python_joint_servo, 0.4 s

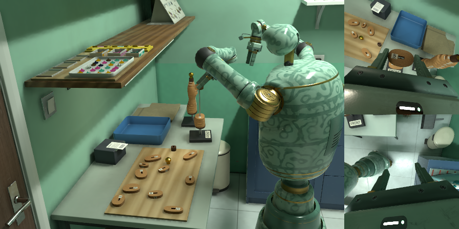R joints 117 70 -85 84 -121 130 -72, 481 -434 322, 11 23 -97, 70 -71 -9, 70. L joints 127 0 -105 90 -143 125 76, 524 21 304, 57 42 -70, 59 -80 0, 67. Torso joints 318. Base. Camera -478 1397 843, 61 -70 -38, -77 -64 -5
right.servo_j([2.046, 1.216, -1.481, 1.465, -2.117, 2.273, -1.254])
right.gripper.move(0.070)
left.servo_j([2.214, -0.004, -1.828, 1.574, -2.496, 2.187, 1.333])
left.gripper.move(0.067)
torso.move(0.318)
base.move(0.000, 0.000, 0.000)

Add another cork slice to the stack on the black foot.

right.servo_j([2.052, 1.215, -1.482, 1.464, -2.120, 2.279, -1.257])
left.servo_j([2.187, -0.014, -1.878, 1.602, -2.475, 2.122, 1.425])
left.gripper.move(0.062)
torso.move(0.316)
